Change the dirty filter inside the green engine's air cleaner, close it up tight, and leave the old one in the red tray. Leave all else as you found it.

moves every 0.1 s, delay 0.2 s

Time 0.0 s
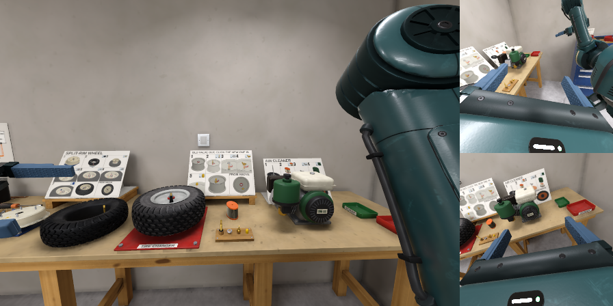C507 R610529316510529595599502489110e541483291 L431521304594507532528534410110e384580247 E473507

hold
R500498500 L500499500
R500494500e500494500 L500495500e500494500
R500489500e501488500 L500489500e500488500
R500484500e501482500 L500483500e500483500
R500480500e500480500 L500479500e500479500
R500475500e498479500 L500475500e500476501
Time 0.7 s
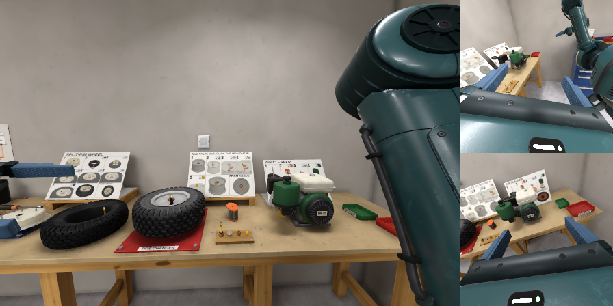C507 R610529316510529595599502489110e541484291 L431521305594507532528534410110e384581247 E473507

R500473500e497478499 L500473500e499474502
R500476500e499478499 L500476500e500476501
R500479500e500479500 L500479500e500479500
R500479500e500479500 L500479500e500479500
R500478500e500479500 L500479500e500479500
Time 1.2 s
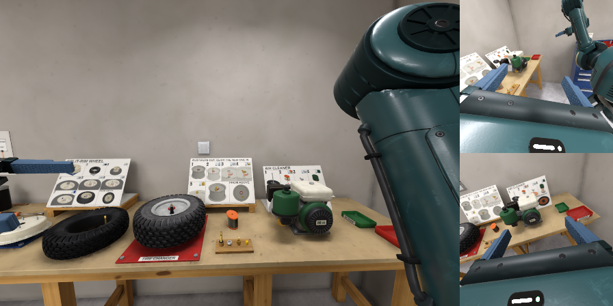C507 R610527316510529595599502489110e540484291 L431519305594507532528534410110e384580247 E473507

R500479500e501478500 L500480500e500479500
R500480500e501478500 L500480500e500479500
R500479500e500479500 L500478500e500478500
R500478500e500479500 L500477500e500478500
R500478500e500479500 L500478500e500478500
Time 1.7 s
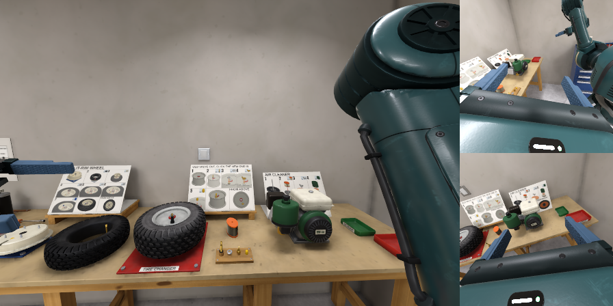C507 R610527316510529595599502489110e540483291 L431520304594507532528534410110e384579247 E473507

R500478500e500479500 L500479500e500479500
R500480500e500479500 L500480500e500480500
R500481500e501479500 L500481500e500480499
R500479500e500478500 L500479500e500479500
R500479500e500479500 L500479500e500479500
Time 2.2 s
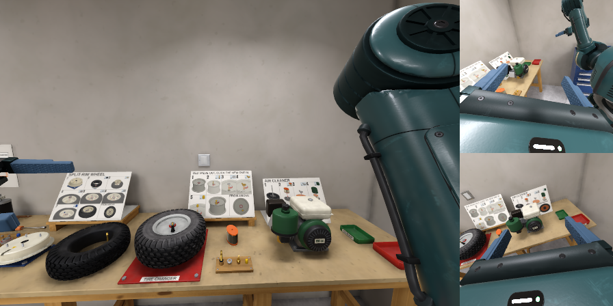C507 R610527316510529595599502489110e540484291 L431520304594507532528534410110e384580247 E473507

R500479500e500479500 L500479500e500479500
R500481500e501479500 L500481500e500480499
R500485500e503479501 L500485500e501483498
R500490500e503485501 L500490500e501489498
hold
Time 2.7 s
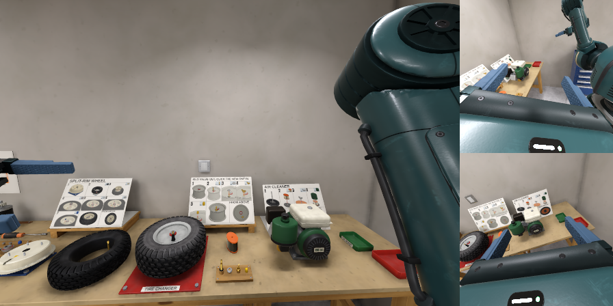C507 R610529316510529595599502489110e541484291 L431521305594507532528534410110e384581247 E473507

hold
hold
hold
hold
hold
B501498499
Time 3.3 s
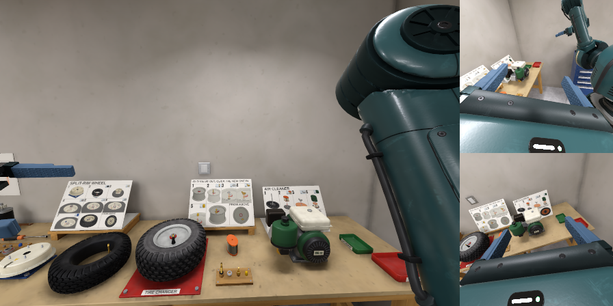C507 R610529316510529595599502489110e541483291 L431521304594507532528534410110e384580247 E473507

B503495497
B505491494
B507488491
B509484489
B511481487
B513477485
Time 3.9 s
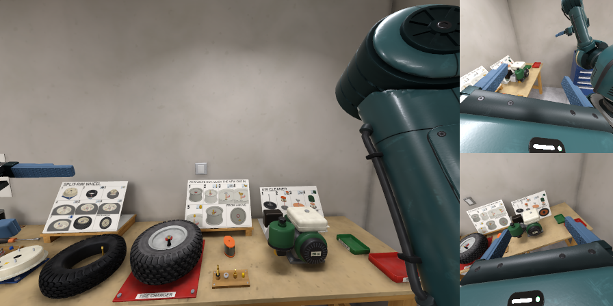C507 R610529316510529595599502489110e542483292 L431521304594507532528534410110e385580248 E473507

B514474483
B516472481
B517469479
B518467477
B520464476
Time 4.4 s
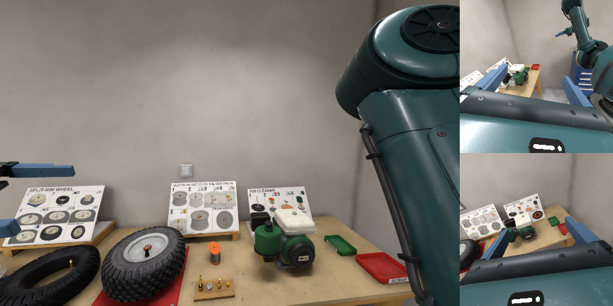C507 R610529316510529595599502489110e541483291 L431521304594507532528534410110e384580247 E473507

B521464475
B521461474
B521461473
B522460473
B522460473
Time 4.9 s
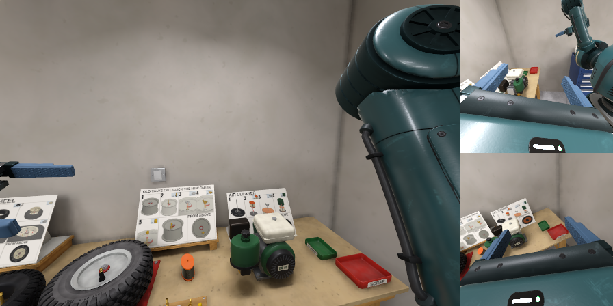C507 R610529316510529595599502489110e541483291 L431521304594507532528534410110e384580246 E473507

B523459472
B522459472
B522460473
B521461474
B521463475
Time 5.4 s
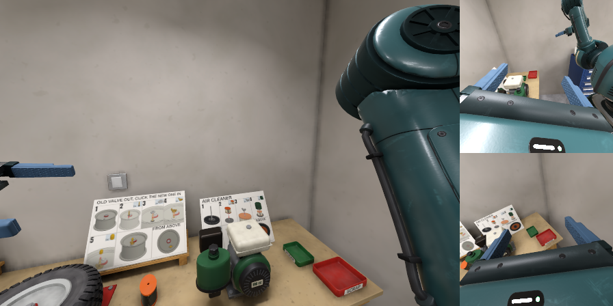C507 R610529316510529595599502489110e543483293 L431521304594507532528534410110e386580250 E473507

B520464476
B519466477
B517469479
B516471480
B515474482
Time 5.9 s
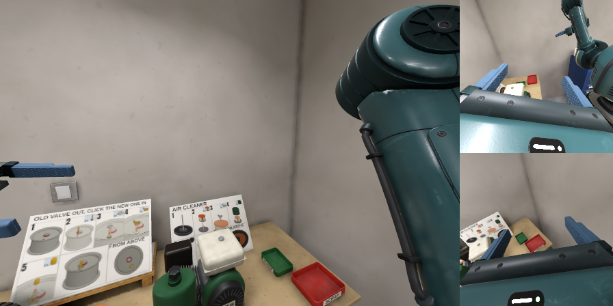C507 R610529316510529595599502489110e541483291 L431521304594507532528534410110e384580246 E473507

B513477484
B511480487
B509483489
B508487491
B506490493
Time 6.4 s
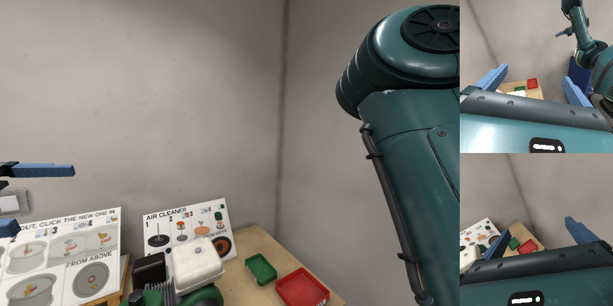C507 R610529316510529595599502489110e541483291 L431521304594507532528534410110e384580246 E473507

B504494496
hold
hold
hold
hold
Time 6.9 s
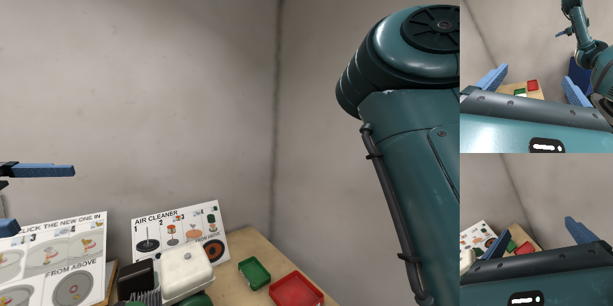C507 R610529316510529595599502489110e541483291 L431521304594507532528534410110e384580247 E473507

hold
E501502
E512519
E531549
E552582
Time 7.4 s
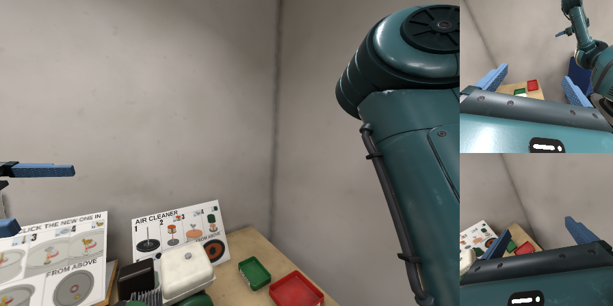C508 R610528314511529595599502488110e542482291 L432521305595507532527534410110e384580248 E474508

E566605
E568609
E558592
E537559
hold
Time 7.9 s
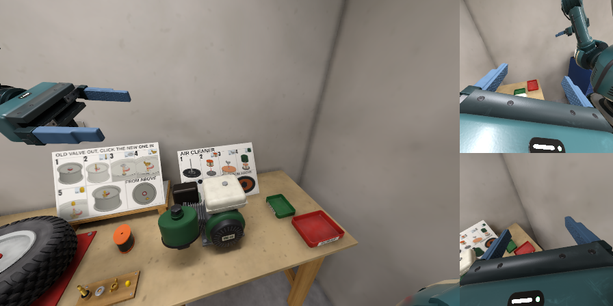C536 R631517280538529588591502459110e559471277 L458510323600507503500534406110e396569282 E491536

hold
hold
hold
hold
hold
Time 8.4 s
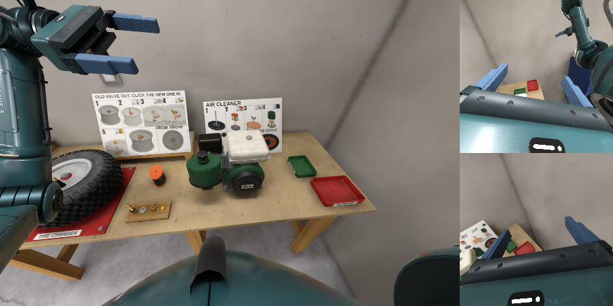C542 R634515272544529585589502454110e562469274 L464507326600507496494534406110e399566289 E495542

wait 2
R500502499499501501500
R501504498497501503500
R501507496496502504500e504505508
R501509495495503505500e505507512
R500511494494504507500e505508514
R501511492492505508500e506510515
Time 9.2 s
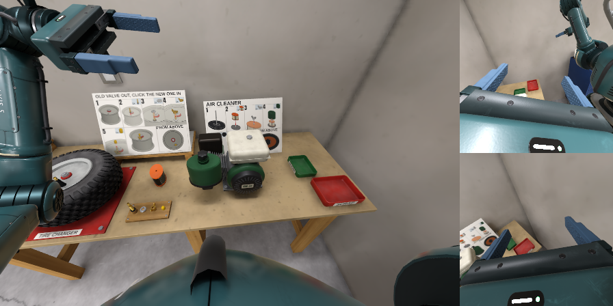C542 R635518270545538581587504450110e563471277 L464507326600507496494534406110e399566289 E495542

R501513489490506509500e508512517
R500514487489507510500e509514519
R500514484488509512500e510517521
R499514481487511512500e511520522
R498513479486513512500e511522523
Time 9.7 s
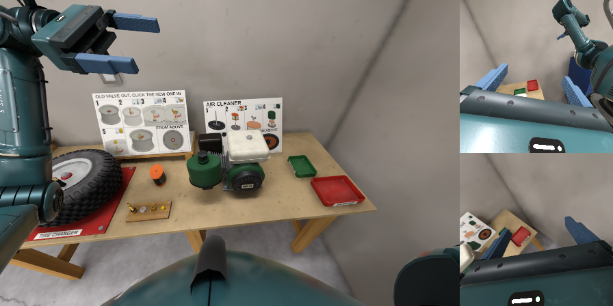C542 R635525263545560566578509438110e567478287 L464507326600507496494534406110e399566289 E495542

R496511477485516513500e512525524
R495508474484518513500e513529524
R493505471483520512500e514532523
R490501470481522511500e515534521
R487496469480525509500e516537520
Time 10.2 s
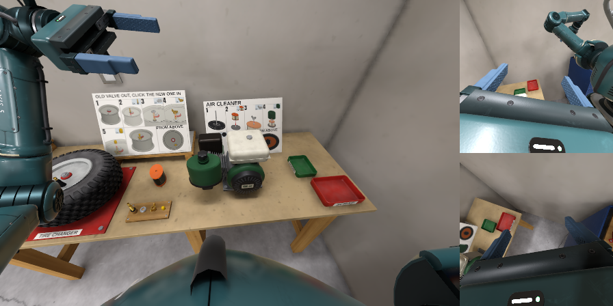C542 R632529250544585530552503415110e574491299 L464507326600507496494534406110e399566289 E495542

R485490470480528507500e516540519
R482485472479530505500e518543515
R478480474478532503500e519545512
R474474478477534500500e520546508
R471469484476536496500e520547504
